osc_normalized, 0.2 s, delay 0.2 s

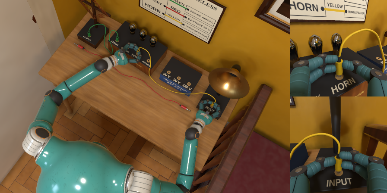R 625 -472 88, 95 -27 -16, -27 -96 5, 7, tips 0 -14 129, 12 9 130, -12 12 131. L 750 8 137, 76 -63 -14, -64 -76 -6, 8, tips 0 14 130, 12 -9 131, -12 -11 131. Base. Camera -93 -236 1743, 35 7 -93, 34 -94 6

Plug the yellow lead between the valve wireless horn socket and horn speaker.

[0.001, 0.000, -0.011, 0.000, 0.000, 0.000, 1.00, 0.000, 0.000, 0.000, 0.000, 0.000, 0.000, 0.000, 0.000, 0.000, 0.000, 0.002, -0.015, 0.000, 0.000, 0.000, 1.00, 0.000, 0.000, 0.000, 0.000, 0.000, 0.000, 0.000, 0.000, 0.000, 0.000, 0.000, 0.000]
